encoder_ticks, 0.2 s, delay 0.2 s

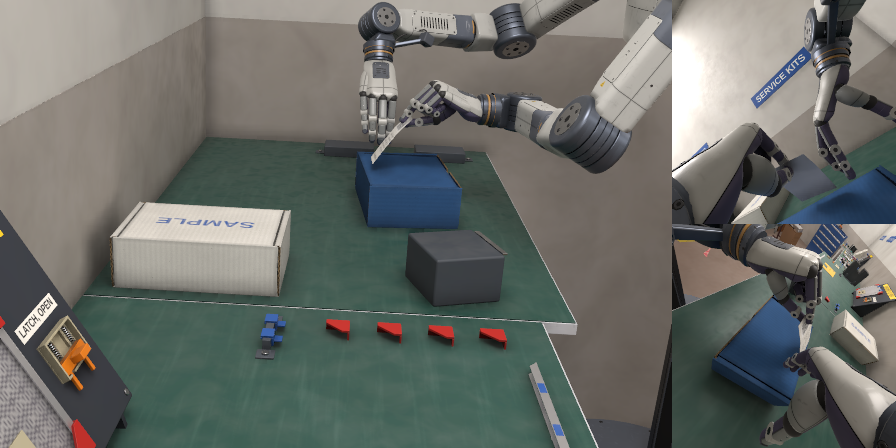R joints 43 34 -42 77 77 -85 -70, 554 -209 131, 1 -14 -99, -8 99 -14, 93, tips 14 -7 124, 21 100 126, 4 102 125, -13 101 122, -28 101 104. L joints 31 2 -86 87 -61 -90 93, 513 -89 177, 82 9 -57, -57 -6 -82, 0, tips 15 -42 123, 17 -51 125, 6 -44 63, -10 -43 56, -22 -41 51. Torso joints 826. Camera 615 1524 520, 2 -94 -33, -100 -3 5
2535,2431,1572,2922,2920,1081,1253,93,14,-7,124,21,100,126,4,102,125,-13,101,122,-28,101,104,2400,2075,1072,3034,1351,1028,3104,0,15,-42,123,17,-51,125,6,-44,63,-10,-43,56,-22,-41,51,826

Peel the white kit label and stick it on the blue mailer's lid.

2534,2431,1572,2921,2920,1081,1252,93,14,-7,124,20,100,126,4,102,125,-13,101,122,-28,101,104,2400,2078,1073,3037,1352,1030,3104,0,17,-58,116,21,-30,115,6,-44,63,-10,-43,56,-21,-41,52,826
